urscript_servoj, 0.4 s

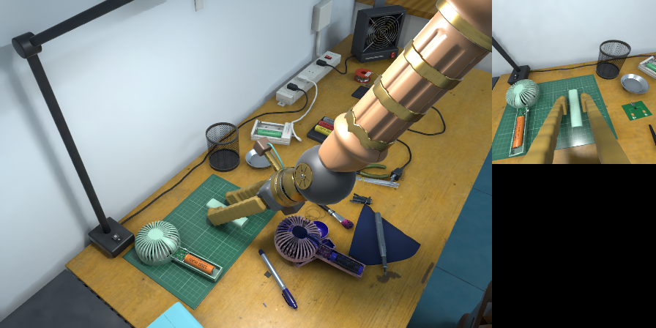R joints -27 34 119 56 -22 -33, 881 321 788, 68 -1 -73, -1 -100 0, 38. Camera 491 739 1461, 45 -57 -69, -80 -61 -2
servoj([-0.4649, 0.5891, 2.0856, 0.9723, -0.3864, -0.5784])
rq_move(185)

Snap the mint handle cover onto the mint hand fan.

servoj([-0.4651, 0.5907, 2.0856, 0.9713, -0.3871, -0.5769])
rq_move(214)
